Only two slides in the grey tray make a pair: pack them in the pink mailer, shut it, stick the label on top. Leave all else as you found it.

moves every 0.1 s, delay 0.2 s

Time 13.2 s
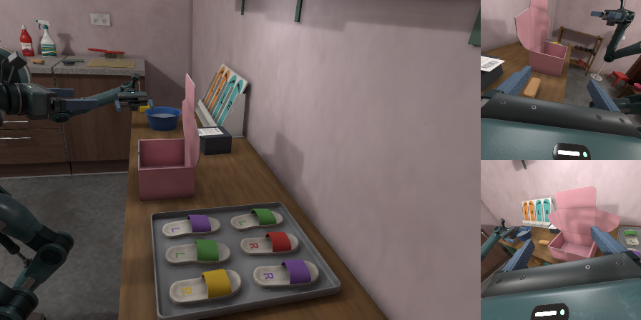C524 R408557448566514573574500433110e357615374 L408593555538510408408503462110e318610586

hold
R500498500 L500498500
R500491500e500492500 L500492500e500492500
R500484500e499483500 L500483500e500483500
R500478500e501478500 L500477500e500478500
R500475500e504476500 L500475500e501478501
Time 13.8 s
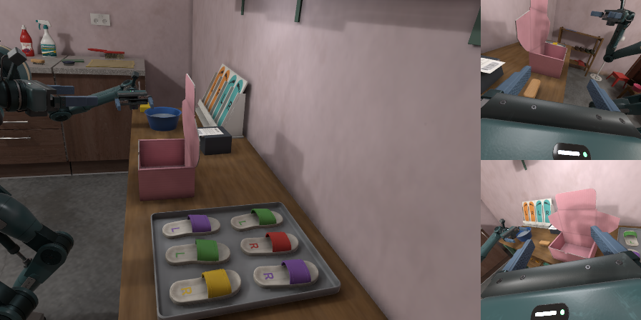C524 R408554448566514573574500433110e358613374 L408590555538510408408503462110e318609586

R500476500e503477500 L500477500e500479501
R500479500e501479500 L500479500e500479500
R500480500e500480500 L500480500e500480500
R500481500e499481500 L500481500e500481500
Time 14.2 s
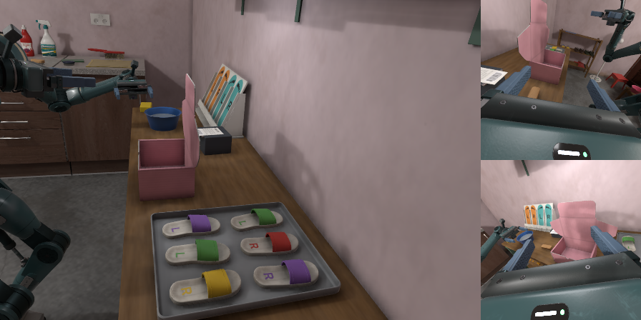C524 R408544448566514573574500433110e359602374 L408580555538510408408503462110e318599586

R500481500e499481500 L500481500e500480500
R500484500e497483500 L500484500e499481499
R500490500e494489500 L500490500e499486498
hold
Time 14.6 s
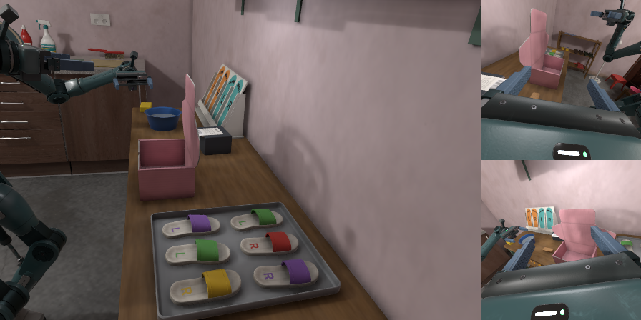C524 R408535448566514573574500433110e359594374 L408570555538510408408503462110e318590586

hold
hold
hold
hold
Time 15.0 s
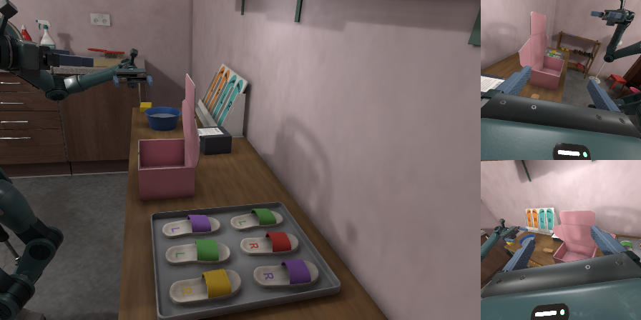C524 R408533448566514573574500433110e357591374 L408569555538510408408503462110e318587586

B501499501
B505495504
B511489508
B516483512
B521479515
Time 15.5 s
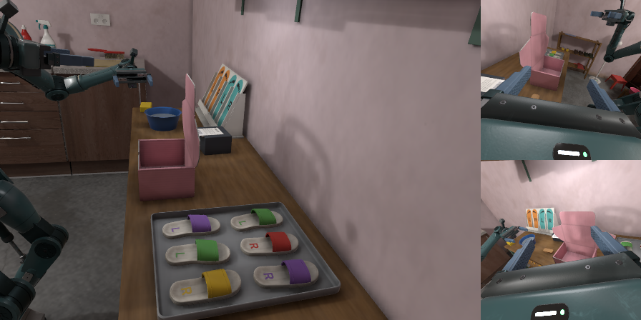C524 R409533448566514574574500433110e358591373 L408569555538510408408503462110e318587585

B526475518
B530471521
B532468523
B534466525
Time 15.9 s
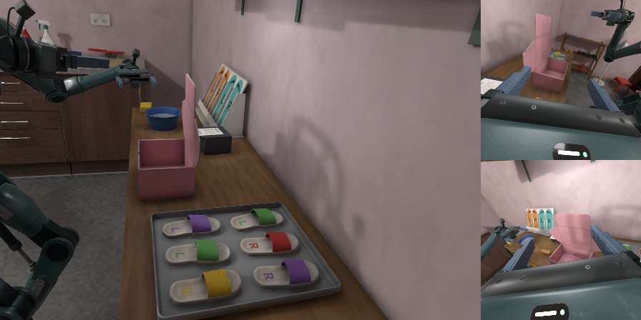C524 R419533444563514577577500437110e372591367 L413569551543510410410503457110e322587577

B535466525
B534467524
B532469524
B529472522
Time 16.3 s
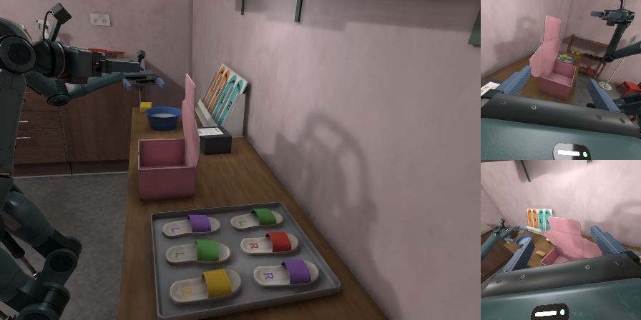C524 R437533439557514581582500443110e395591359 L423569546549510414413503451110e330587565

B525475519
B521479515
B516484511
B511489508
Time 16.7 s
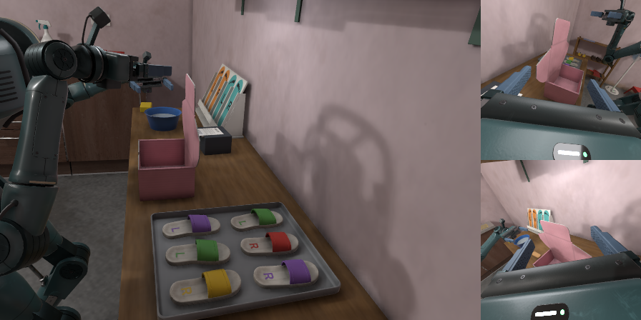C524 R452533436551514585586500449110e416591354 L431569542555510417417503445110e337587555

B505494504
hold
hold
hold
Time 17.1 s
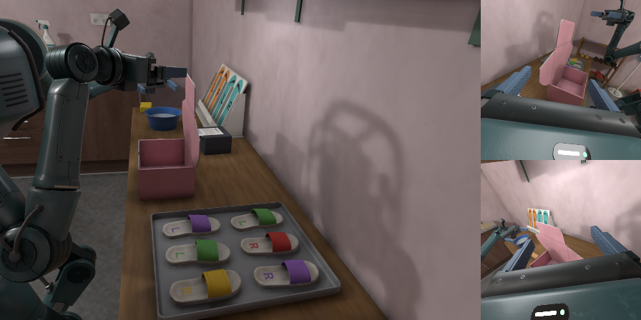C524 R459533435549514586587500451110e425591352 L435569540557510419418503443110e340587550

hold
hold
hold
R519517489496505505496 L497502497503495505490
R538535477491510511492 L494504495505490509480
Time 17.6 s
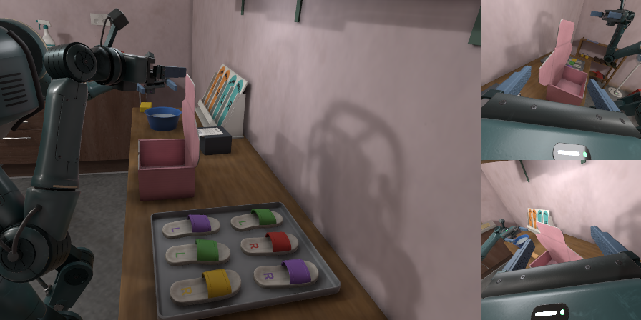C524 R458533435549514586587500451110e424591352 L434569540557510419418503443110e340587551

R543541472490512513500 L492504493506489510500
R543541473490512513497 L492504494506489511500
R543541473489512513500 L492504494506488511500
R542540473489512513496 L492504494507489510490
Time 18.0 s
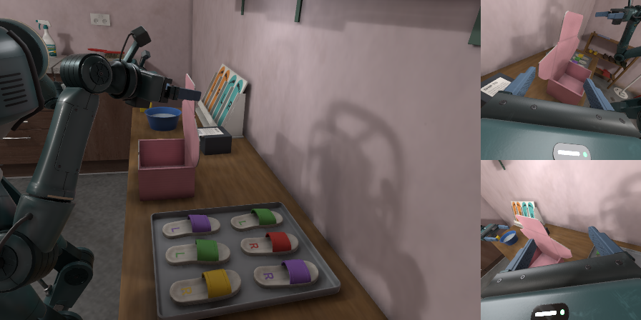C524 R471545427556529578580506440102e421591346 L432570538564522427425499434090e331584551

R542540472490513513500 L492504494507489510500
R542540472489513513496 L492504494506488510489
R541540472489512513500e509493503 L491504494506488510500
R540540472490512512497e510494506 L491504495506489511500
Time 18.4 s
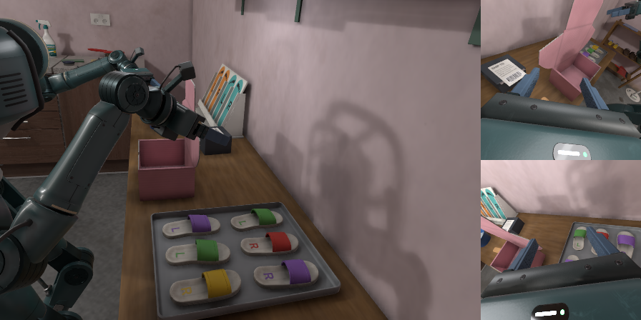C524 R489563414560552561566511425095e421588342 L429572535571540442438496421080e321579552

R540540473490512512500e512492508 L491504495506489511500
R538537474490511512496e515490511 L491504495506490510490
R527527480492509509500 L493503496504492508500
R516515489495505505500 L496501497502495505500
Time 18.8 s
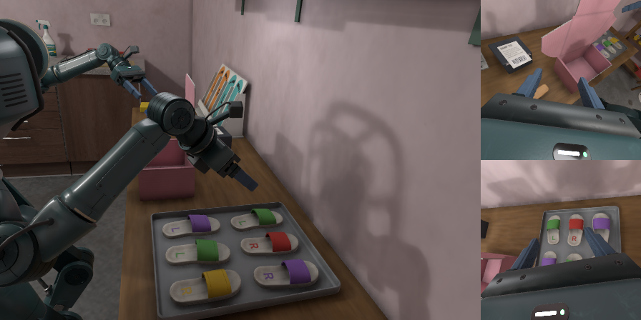C524 R507582401557572540549510413088e425585344 L425574532572556460454495411070e315574553

R511511493497504503500 L497501498501497503500
R511510493497504503500 L494502504502496503500e506518493
R511511492497503503500 L491504507503495503500e524553478
R512511492497503503500 L495503501502496503500e551572466
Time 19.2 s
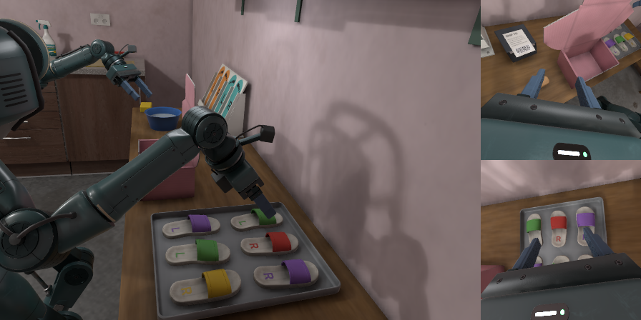C524 R516591394552581528539507408084e430582347 L422575531571564469463496407060e315571554

R514514491496504505496 L502501490501498504500e575566463
R524523484494507508500 L501501487503496507500e578546464
R531530478492510510500 L496503491504493508500e562527470
R521520485494507506500 L496502496503494506500e533511483
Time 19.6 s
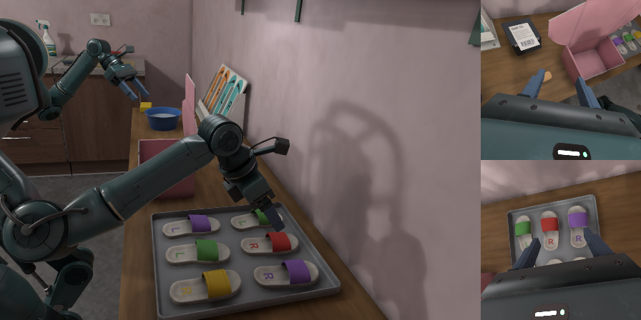C524 R522596390548585521534504406080e433579350 L420576531569568476469498405060e334597540

R506506495498502502500 L498501499e511502495
hold
R500500500
hold
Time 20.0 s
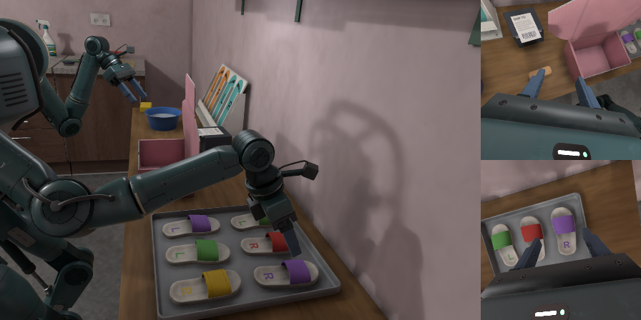C524 R530604384541591510525500403080e438574356 L419576529565574484476500403060e351604532

hold
R508520499
R516539499
R518544501
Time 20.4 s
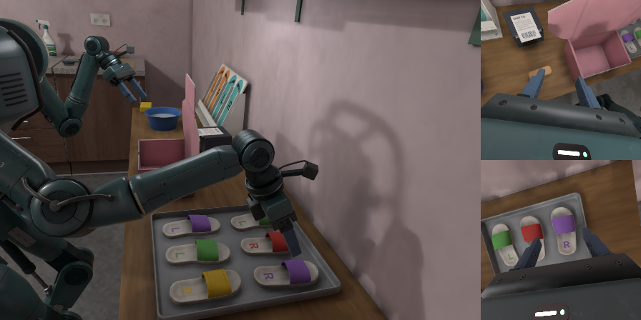C524 R530605384541591510525500403080e438574356 L419576529565574484476500403060e351604532

R517539502
R513530503
R510520503
R506511502
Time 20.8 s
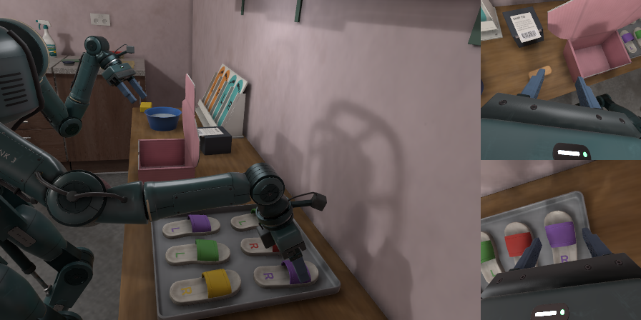C524 R537622383540591511525500403080e441573364 L419576529565574484476500403060e351604532

hold
hold
R500500500500501500467
hold
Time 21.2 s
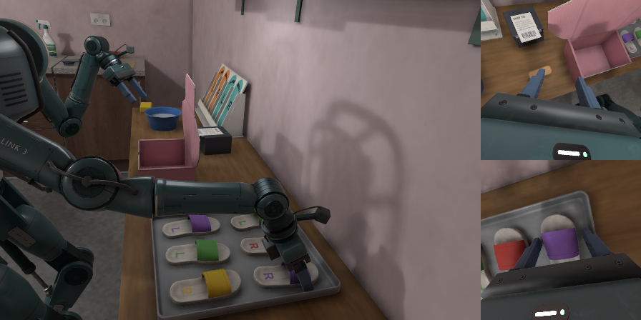C524 R540628384541591511525500403080e443570369 L419576529565574484476500403060e351604532

hold
R500499500
hold
hold
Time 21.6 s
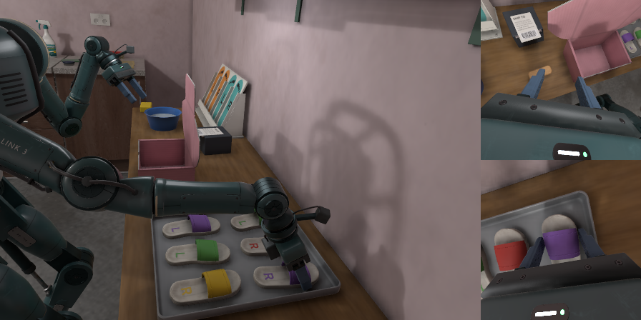C524 R540628384541591510524500403066e443571369 L419576529565574484476500403060e351604532

hold
hold
hold
R498479501500500498500
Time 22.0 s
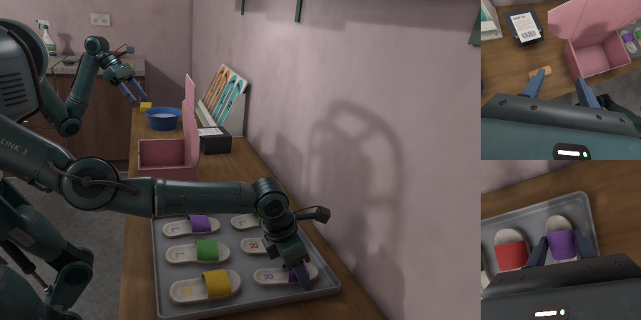C524 R540628384541591510524500403051e443571369 L419576529565574484476500403060e351604532

R495459502501500497500
R485458507501499497500e490513478
R473469515501499497500e485520479
R461478521501499497500e480524478
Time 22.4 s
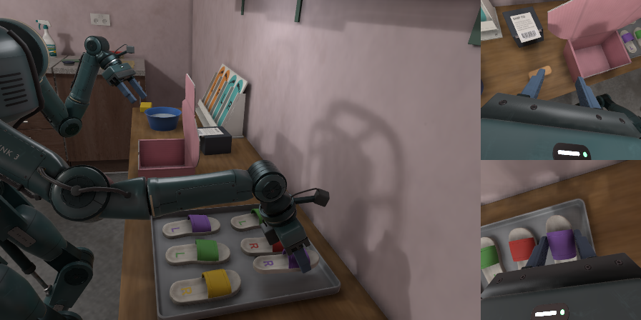C524 R538616385544589511524500403050e442572364 L419576529565574484476500403060e351604532

R451484525501499497500e478524480
R446487528501499498500e478523484
R445488530501498498500
R445488530501498498500
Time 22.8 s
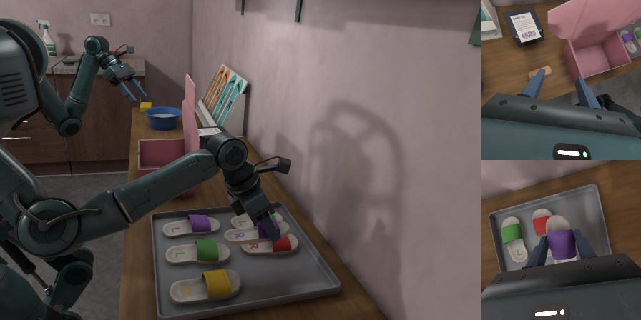C524 R520607395548587512526499403050e433582355 L419576529565574484476500403060e351604532

R445487530501499497500e488510493
R445487529501499497500e494501490
R445487530501498498500e502490488
R448488533501498499500e512482493
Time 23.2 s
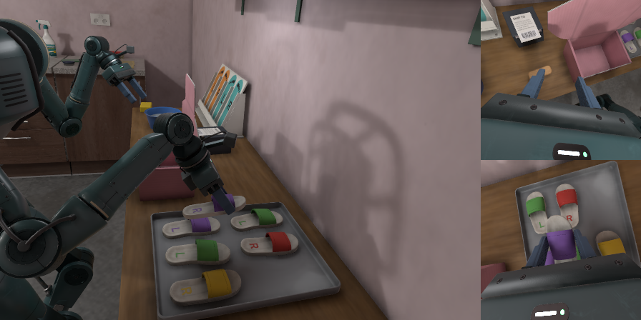C524 R496601409553584514527499404050e425589350 L419576529565574484476500403060e351604532

R452490537501499499500e520478502
R457492541e525476516
R463493545500499500500e528475529
R469495551500498501500e530472540
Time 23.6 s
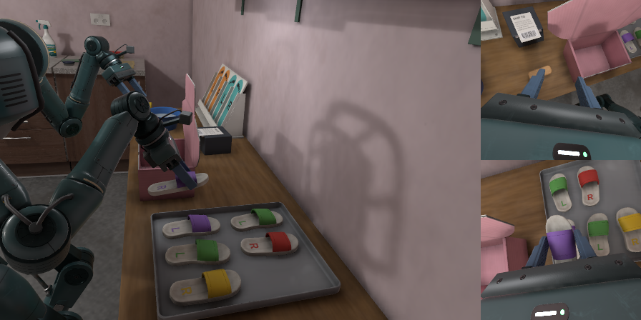C524 R474595424555582516529499404050e430583348 L419576529565574484476500403060e351604532

R475497555500499502500e528469548
R479498559500499502500e524465555
R482499561499499503500e518462558
R483500562e509468560
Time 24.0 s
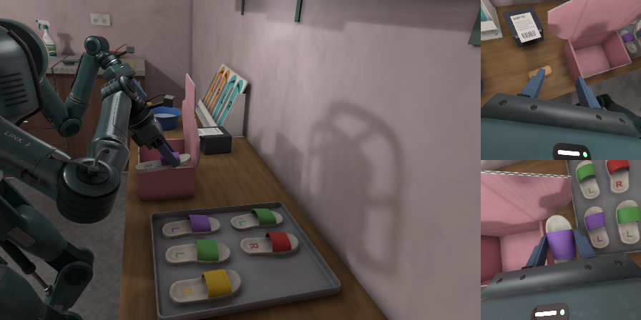C524 R462593448554583516530499405050e443570364 L419576529565574484476500403060e351604532

R484499558500500502500e498483557
R490499537500499502500e495496535
R496500513
R500500501
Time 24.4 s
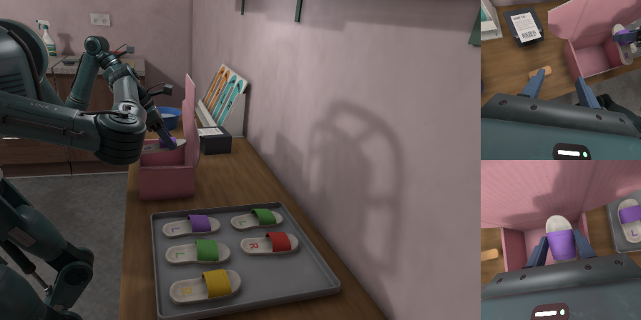C524 R456593473551584515531499405050e447557391 L419576529565574484476500403060e351604532

hold
R501501500
R505511500500501502500
R509522499499501504500
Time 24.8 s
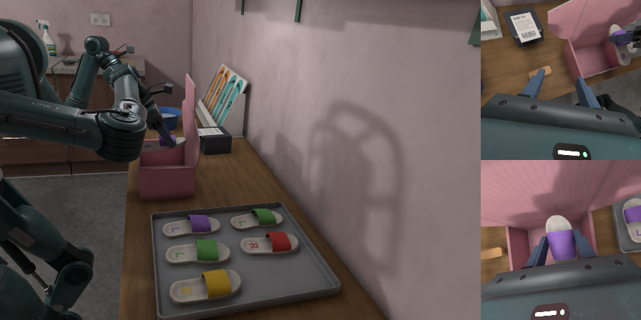C524 R456593475551585516532499405050e447558394 L419576529565574484476500403060e351604532

R508529499499500505500
R504532500499500504500
R501535501499500503500
R499537501499500503500
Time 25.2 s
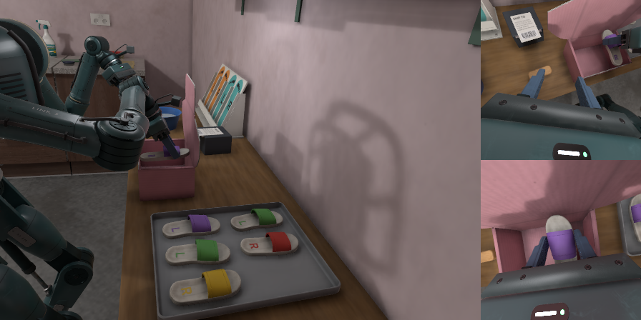C524 R458604474546588515531500405050e446561393 L419576529565574484476500403060e351604532

R499536500499500503500
R500535500499500503500
R500528500500500502500
R500520500500500501522
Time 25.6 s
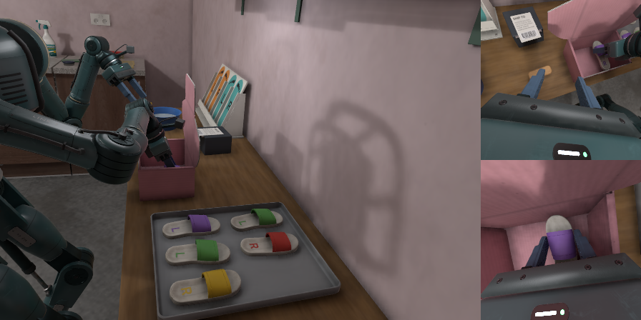C524 R458618474542590513531500405050e443568393 L419576529565574484476500403060e351604532

R501510500
hold
hold
hold
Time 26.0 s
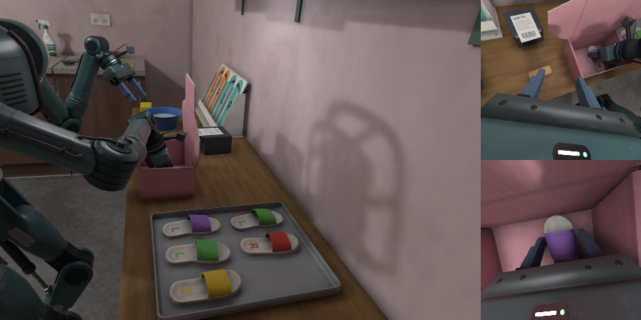C524 R459627475540591513530500405069e441572393 L419576529565574484476500403060e351604532

hold
R499475499501500498500
R497451499501500496500
R497443499501500496500
R498447497501500497500
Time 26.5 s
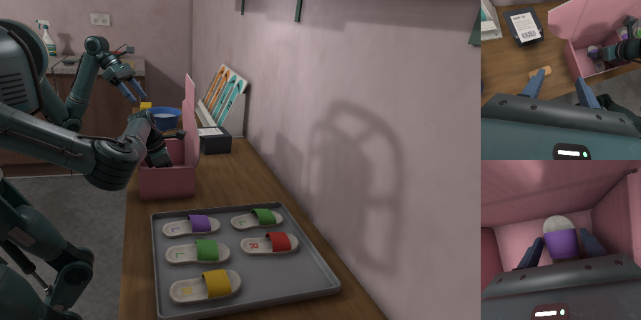C524 R458623474541590513531500405072e442571392 L419576529565574484476500403060e351604532

R503458489501500498500
R507471478500500499503
R513487465499501501500
R518501455499501503503
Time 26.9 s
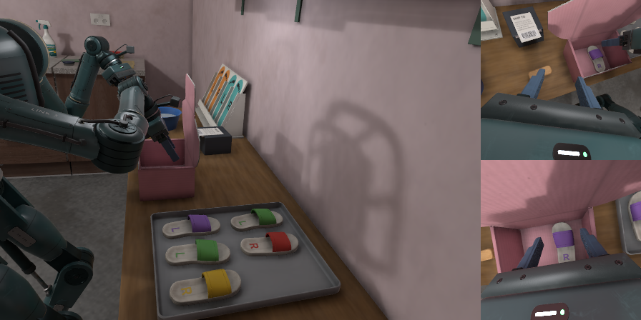C524 R458600472546588515531500405072e446561390 L419576529565574484476500403060e351604532

R520509449499501504500
R520511448499501504500
R520512447498502504500
R521512446498502504503
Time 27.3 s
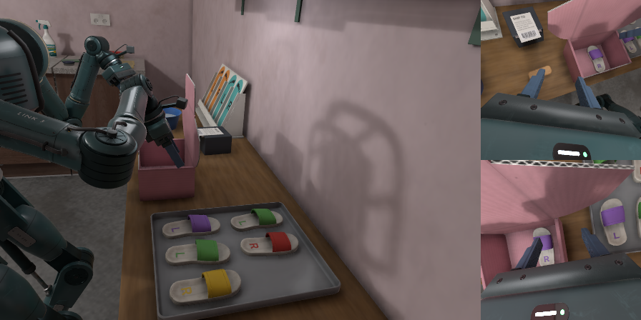C524 R464598453543589514530500404077e447560372 L419576529565574484476500403060e351604532

R521511447499501503500
R519510451499501503500e485493457
R512506470
R504502491499500501500
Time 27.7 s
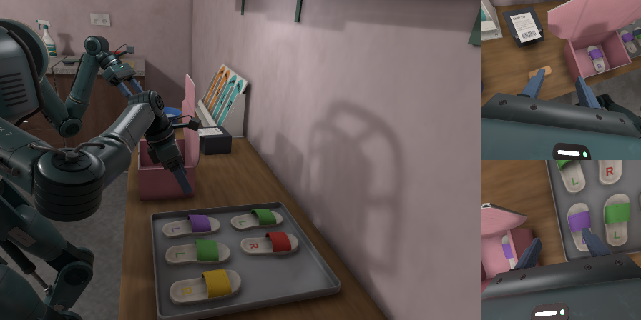C524 R473604429538592511528500404080e441560349 L419576529565574484476500403060e351604532

hold
hold
hold
R500500500
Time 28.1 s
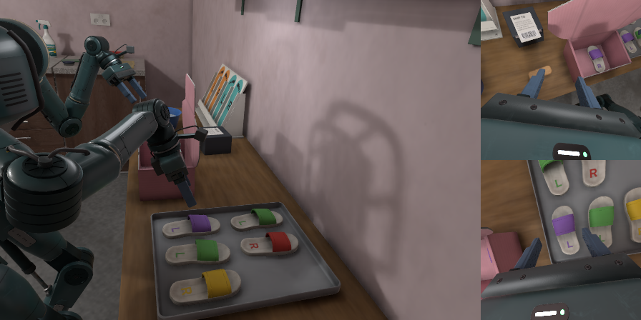C524 R476605421536593510527500404080e439559343 L419576529565574484476500403060e351604532

R504510500
R511528499
R515540499500499500500
R516540501
R513534502
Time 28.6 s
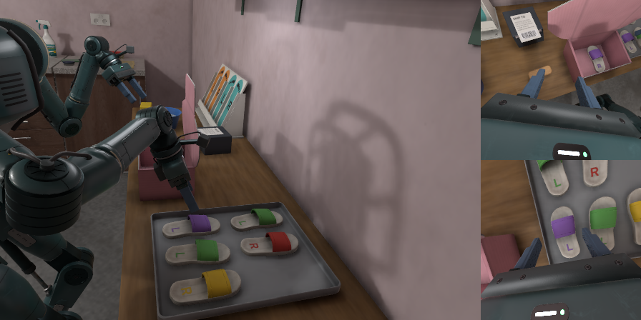C524 R478611421536593510527500404080e438561343 L419576529565574484476500403060e351604532

R509524503
R506514502
R503505501
R500501500
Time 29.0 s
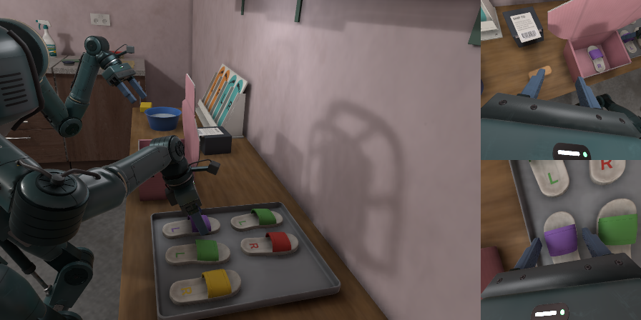C524 R483626422536593510528500404080e438567346 L419576529565574484476500403060e351604532

hold
R500500500500500500467
hold
R500500500
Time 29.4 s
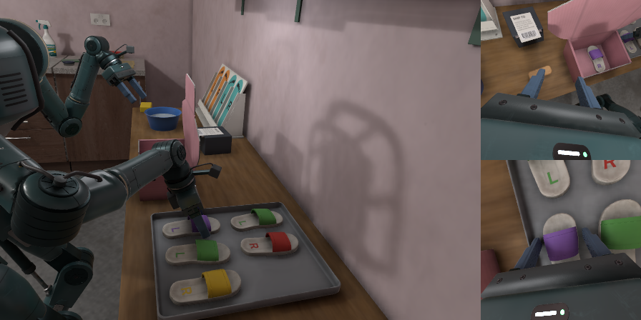C524 R484627422536593510528500404080e438568346 L419576529565574484476500403060e351604532

hold
hold
hold
hold
